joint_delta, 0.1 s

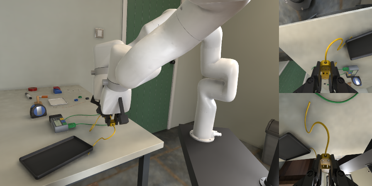R joints 50 18 -39 108 33 70 56, 528 -135 117, -18 31 -93, -87 -50 0, 24. L joints 46 12 -5 118 15 31 151, 485 -61 118, 18 -31 -93, 86 51 0, 24. Camera 346 529 382, 7 -96 -26, -99 -9 6

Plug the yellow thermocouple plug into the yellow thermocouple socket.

R500500500500500500500476 L502519501476499504505477
